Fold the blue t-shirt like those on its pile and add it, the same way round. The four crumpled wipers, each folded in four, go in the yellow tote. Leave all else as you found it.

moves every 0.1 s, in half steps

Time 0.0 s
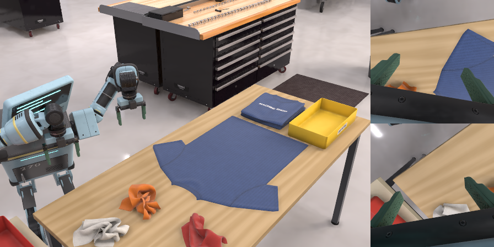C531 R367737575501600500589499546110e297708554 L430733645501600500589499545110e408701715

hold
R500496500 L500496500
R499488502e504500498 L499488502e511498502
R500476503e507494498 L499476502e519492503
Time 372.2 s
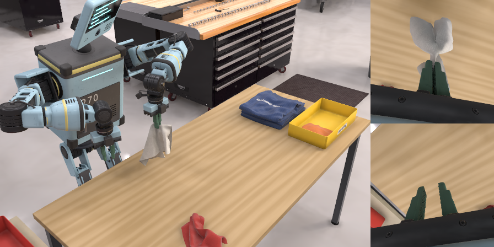C531 R417730566500600500588500547024e343667543 L464724615500600500564500577002e490652685

hold
hold
L500500500
hold
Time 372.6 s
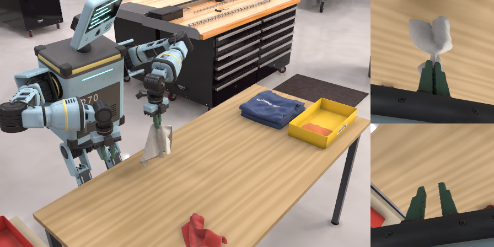C531 R417730566500600500588500547024e343667543 L464724615500600500564500577002e490652685

hold
hold
hold
hold
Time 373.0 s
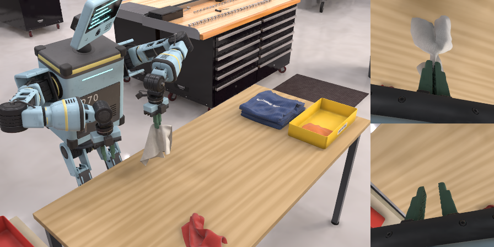C531 R417730565500600500588500547024e343667543 L464724615500600500564500577002e490652685

hold
hold
hold
hold
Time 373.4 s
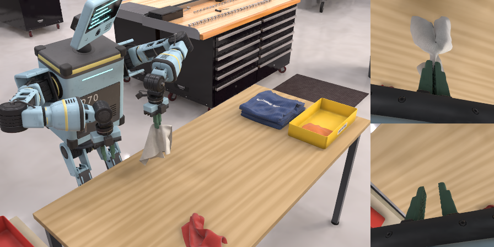C531 R417730565500600500588500547024e343667543 L464724615500600500564500577002e490652685

hold
hold
hold
hold
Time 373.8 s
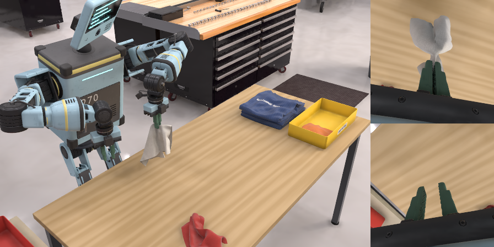C531 R417730565500600500588500547024e343667543 L464724615500600500564500577002e490652685

hold
hold
hold
hold
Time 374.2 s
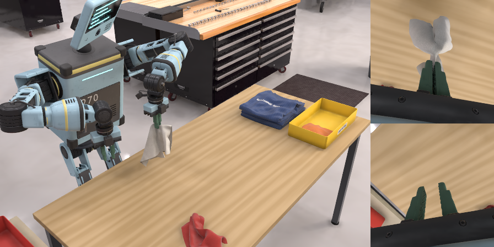C531 R417730565500600500588500547024e343667543 L464724615500600500564500577002e490652685

hold
hold
hold
hold
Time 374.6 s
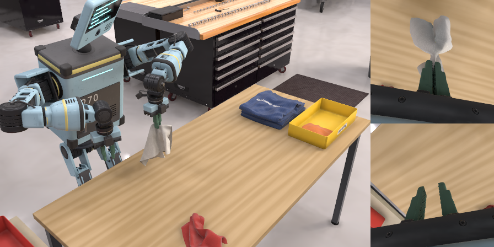C531 R417730565500600500588500547024e343667543 L464724615500600500564500577002e490652685

hold
hold
L492506506
L485512514
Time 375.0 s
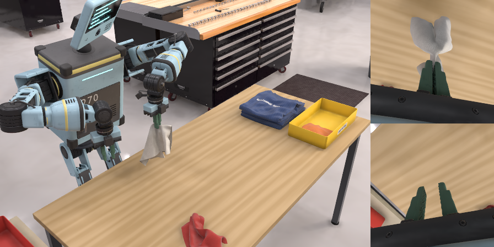C531 R417730565500600500588500547024e343667543 L463724616500600500564500577002e490652685

L478524518
L477536520
L484546512e502512494
L496548505
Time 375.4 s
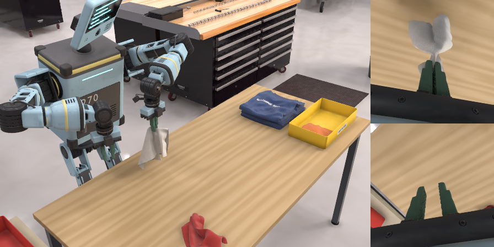C531 R417730566500600500588500547024e343667543 L459731619500600500564500577002e491654685

L504548495
L509546492
L513544488
L515542486
